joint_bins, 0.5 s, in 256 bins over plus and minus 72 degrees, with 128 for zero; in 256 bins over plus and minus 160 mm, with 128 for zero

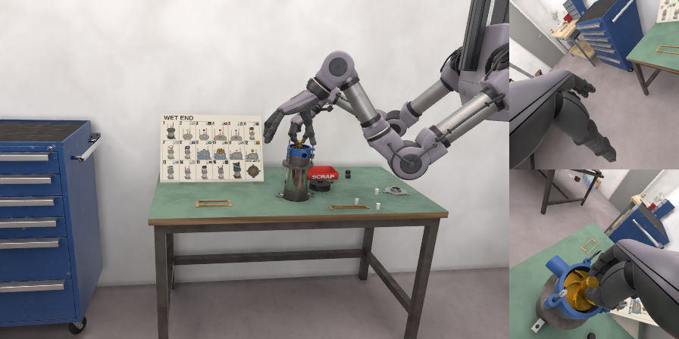R joints 32 21 84 40 -85 -30, 610 -365 259, -1 0 -100, 86 52 -1, 17, tips 13 32 123, 22 65 125, 5 63 125, -11 40 61, -27 38 56. L joints 39 3 105 3 -108 1, 590 285 412, 0 0 -100, -100 0 0, 96, tips 15 12 123, 26 -105 124, 5 -106 125, -16 -106 122, -40 -102 103. Torso joints 518. Base. Camera 493 1326 653, 17 -94 -30, -98 -19 4

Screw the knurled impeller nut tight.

124 104 130 48 130 214 4 128 128 128 128 128 128 128 128 128 128 129 126 128 128 127 128 128 128 128 128 128 255 128 128 128 128 128 128 128 128 128 128 128 128 128 128 128 128 128 128 128
